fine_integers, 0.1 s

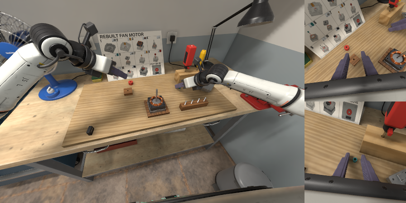R 641 -247 940, 68 20 -70, 28 -96 0, 38. L 592 87 1071, 59 -39 -71, -55 -84 0, 38. Base. Camera 150 -10 1330, 69 -9 -72, -12 -99 0
64070,-24717,93955,-27710,-3952,-11616,3757,59189,8669,107093,26002,-7746,10762,3836,0,0,0

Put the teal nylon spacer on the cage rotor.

64058,-24813,93947,-27715,-3948,-11616,0,59189,8674,107091,26003,-7746,10762,3836,0,0,0
